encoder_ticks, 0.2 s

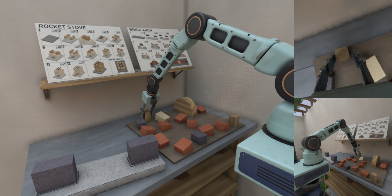R joints 0 57 5 78 -24 20 27, 751 16 838, 46 -5 -89, -9 -100 1, 61. Torso joints 366. Base. Camera -68 524 1222, 81 -51 -27, -54 -84 -5
2050,2698,2104,2931,1779,2272,2354,61,366,0,0,2048

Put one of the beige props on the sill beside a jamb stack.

2049,2697,2103,2933,1779,2271,2354,34,366,0,0,2048
